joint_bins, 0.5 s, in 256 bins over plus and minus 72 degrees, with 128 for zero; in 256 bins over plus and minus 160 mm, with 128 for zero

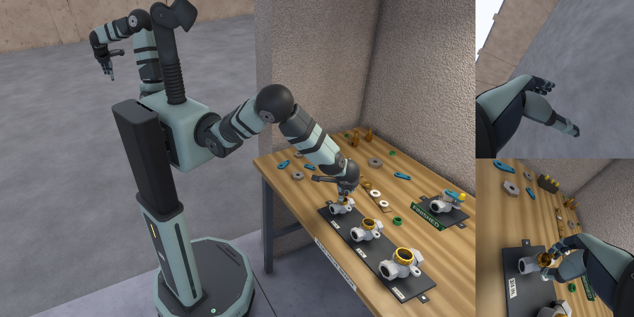R joints 6 136 110 110 -19 -29 -83, 292 -530 94, 0 -1 -100, 95 31 0, 26, tips 12 20 104, 20 59 105, 5 58 105, -8 34 56. L joints 167 10 -115 111 -43 -23 -7, 74 629 304, 0 3 -100, -31 -95 -3, 81, tips 13 10 103, 18 -89 104, 3 -89 105, -11 -90 102. Torso joints 701. Base. Camera -441 -881 810, 52 62 -58, 73 -68 -7

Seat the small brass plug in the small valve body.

128 128 128 128 128 128 128 80 128 128 128 128 128 128 128 128 128 128 128 128 128 128 128 128 128 128 128 255 128 128 128 128 128 128 128 128 128 128 128 128 128 128 128 128
